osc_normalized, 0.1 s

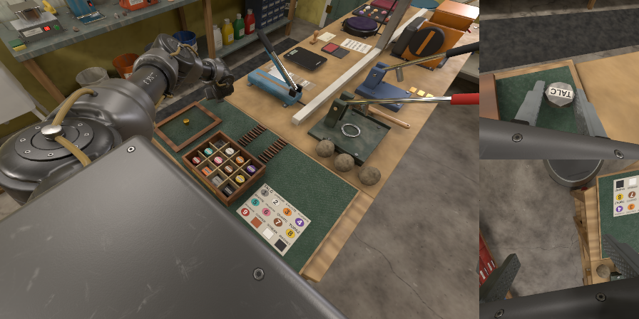R 327 -209 415, 0 0 -100, 0 100 0, 110. L 631 682 50, 34 63 -70, 88 -48 0, 39. Base. Head 42 55. Camera 105 49 687, 42 38 -82, 67 -74 0

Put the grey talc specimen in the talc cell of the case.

[0.000, 0.000, 0.000, 0.000, 0.000, 0.000, -1.00, -0.038, -0.138, 0.019, 0.000, 0.000, 0.000, 0.35, 0.000, 0.000, 0.000, 0.000, 0.000]
